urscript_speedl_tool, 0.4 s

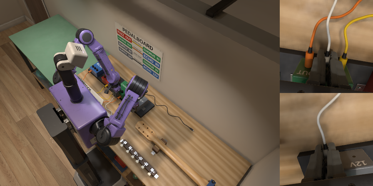R -63 1308 826, -1 100 -1, -70 0 72, 11. L -194 1309 963, -1 100 -1, -69 0 72, 11. Base. Camera 2214, 0 80 60, 100 1 0

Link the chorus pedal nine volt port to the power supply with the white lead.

speedl(in_tool([-0.006, -0.001, 0.000, 0.01, -0.01, 0.02]), a=5) # right
rq_move(255) # right
speedl(in_tool([-0.006, 0.000, 0.000, 0.00, 0.00, 0.00]), a=5) # left
rq_move(255) # left
set_base([0.000, 0.000, 0.000])
